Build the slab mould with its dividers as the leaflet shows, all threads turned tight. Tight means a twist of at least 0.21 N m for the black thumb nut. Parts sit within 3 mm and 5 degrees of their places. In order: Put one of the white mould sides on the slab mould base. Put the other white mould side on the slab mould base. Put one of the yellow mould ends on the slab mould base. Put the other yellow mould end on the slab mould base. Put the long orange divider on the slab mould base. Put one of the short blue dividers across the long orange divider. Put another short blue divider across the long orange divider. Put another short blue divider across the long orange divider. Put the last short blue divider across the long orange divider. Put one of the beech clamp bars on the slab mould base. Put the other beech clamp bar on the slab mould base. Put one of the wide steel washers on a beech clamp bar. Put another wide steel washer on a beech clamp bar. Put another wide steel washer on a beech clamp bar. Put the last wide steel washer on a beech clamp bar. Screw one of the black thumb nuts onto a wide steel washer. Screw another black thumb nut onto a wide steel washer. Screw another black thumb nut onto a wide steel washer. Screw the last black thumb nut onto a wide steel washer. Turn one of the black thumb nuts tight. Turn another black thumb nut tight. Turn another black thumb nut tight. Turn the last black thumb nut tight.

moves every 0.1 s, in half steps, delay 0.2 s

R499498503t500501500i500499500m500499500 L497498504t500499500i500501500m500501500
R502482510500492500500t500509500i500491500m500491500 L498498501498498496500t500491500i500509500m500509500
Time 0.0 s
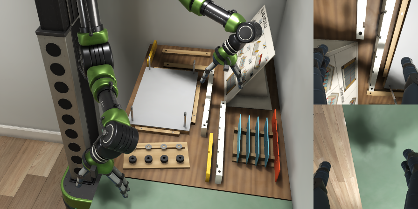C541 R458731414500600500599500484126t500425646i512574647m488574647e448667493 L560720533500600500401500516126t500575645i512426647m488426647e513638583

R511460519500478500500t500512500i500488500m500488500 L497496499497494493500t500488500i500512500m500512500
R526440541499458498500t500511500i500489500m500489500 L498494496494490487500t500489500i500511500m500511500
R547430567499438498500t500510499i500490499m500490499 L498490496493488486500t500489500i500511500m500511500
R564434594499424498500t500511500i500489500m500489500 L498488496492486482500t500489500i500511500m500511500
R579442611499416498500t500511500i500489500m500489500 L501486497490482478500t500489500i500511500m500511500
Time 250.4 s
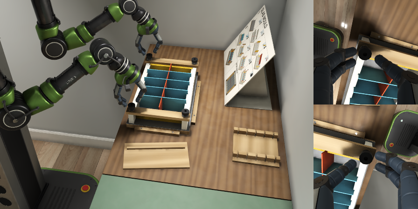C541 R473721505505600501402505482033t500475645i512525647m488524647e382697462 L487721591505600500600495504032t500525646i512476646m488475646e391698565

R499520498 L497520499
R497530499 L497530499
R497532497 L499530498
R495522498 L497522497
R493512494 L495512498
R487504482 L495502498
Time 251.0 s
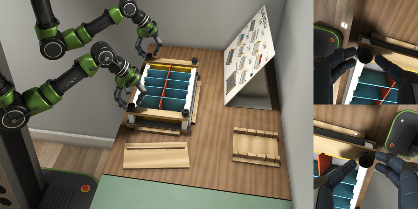C541 R473725505505600501402505482033t500475645i512525647m488524647e381697461 L487725591505600500600495504032t500525646i512476646m488475646e389698565

R480500467
R469500462
R458500467 L494498496
R448500482t500503500 L488498484
R444500502 L478498471
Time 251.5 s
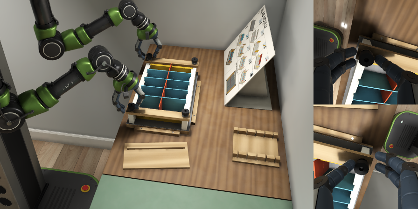C541 R471726501505600501402506482035t500472645i512525647m488524647e377697459 L487726591505600500600495504032t500525646i512476646m488475646e388698565

R452498529t500506500 L464498466
R467498548 L454498473
R494498558501498502500t500504500 L448500493
R521500554 L449500515
R543500535t500497501 L462502537
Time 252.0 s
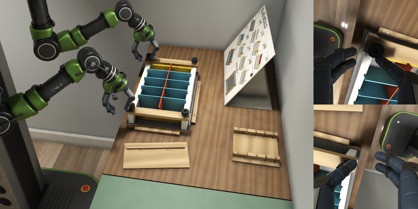C541 R462726502506600501402506483029t500478645i512525647m488524647e372698456 L482726586505600501600495504033t500526646i512476646m488475646e381697562

R551500514t500495501 L480500551
R548500489t500491502 L507500554
R540500468t500489502 L530500546t500503500
R525500453t500489502 L547502525
R511502442t500492501 L551500501t500504500
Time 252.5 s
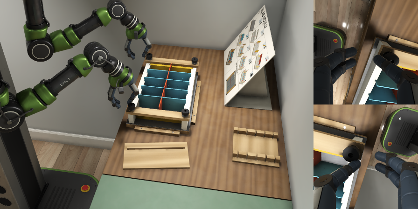C541 R468726508505600501402505481026t500481645i512525647m488524647e378697460 L476726592505600500600495504030t500523645i512476646m488475646e379697561

R486502447 L542498476
R464500460t500501499 L527496463
R448498482t500503499 L508496455
R443498505t500505499 L493498452t500499500
R453498531t500508498 L475498461
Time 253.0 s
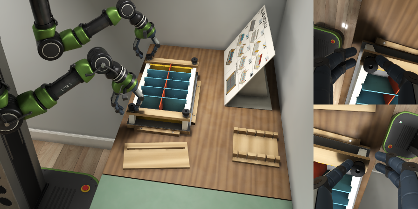C541 R470727499505600501402505482040t500467647i512525647m488524647e376697458 L485726593505600501600495504034t500527645i512476646m488475646e387698564

R467498548t500510498 L461498472
R494498558t500509498 L450500492t500498500
R515498566t500509499 L449500515t500499500
R538496557t500502500 L460502543
R553500528t500493503 L480504558
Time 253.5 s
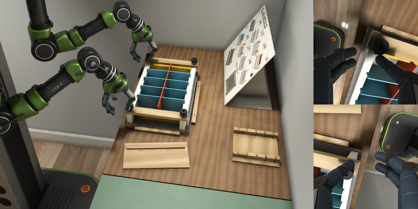C541 R462727502505600501401505485026t500482643i512525647m488524647e373698457 L480726585505600501600495504033t500526645i512476646m488475646e379697562

R553502495t500488504 L510502555
R547504467t500483505 L535502541
R531504448t500480506 L550500519t500502501
R512508435t500481505 L553498495
R486504447t500490502 L541498474t500502501
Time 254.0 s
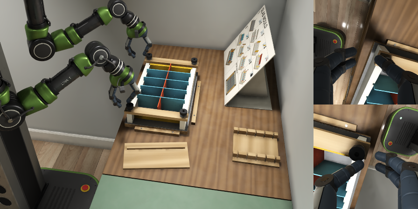C541 R469726509505600502402505481022t500485642i512525647m488524647e379697461 L477726596505600500600495505031t500524645i512476646m488475646e381697562

R466498465t500501500 L525496460t500504501
R451498485t500506499 L508498450
R445498506 L492498451
R455498527 L476500458
R470500545t500503499 L462500471t500498499
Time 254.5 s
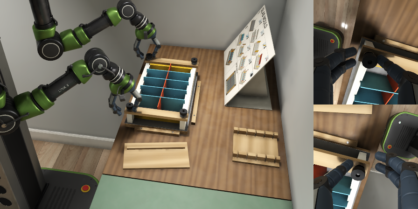C541 R466727499505600501402505482036t500471646i512525647m488524647e372698456 L485726591505600501600495505036t500529646i512476646m488475646e386698564

R496500557t500503499 L452500491t500498499
R522500561 L449500515
R544500543t500494502 L462502537t500499500
R558502520t500489503 L482502552
R559502490t500485504 L509502553
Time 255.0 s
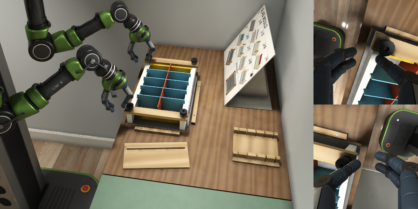C541 R462727505505600501402505483023t500484643i512525647m488524647e373698457 L478726586505600501600495504033t500526645i512476646m488475646e379697562

R555504472t500483504 L534502544
R540502468t500485503 L548500522t500503501
Rt500491501 L553500500t500505501
R507498490t500501500 L550498479
Rt500506499 L541498465t500507501
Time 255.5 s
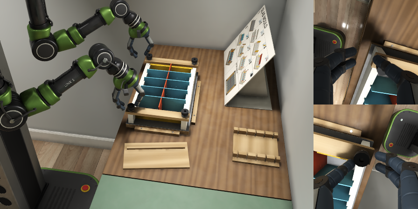C541 R472727506504600501402505482037t500470646i512525647m488524647e380697461 L479727596505600500600495504029t500521644i512476646m488475646e383698563

Rt500507499 L526498466t500505501
Rt500505499
Lt500499500
Lt500497499
hold
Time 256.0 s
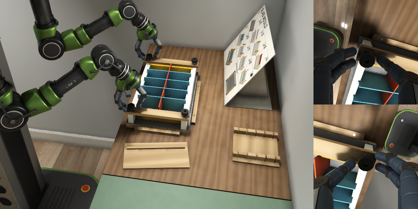C541 R473727504505600501402505482034t500473646i512525647m488524647e380697461 L487727591505600500600495504036t500529646i512476646m488475646e388698565

hold
Lt500499500
R496498495
R488500484 L497498499
R477500469 L496498500
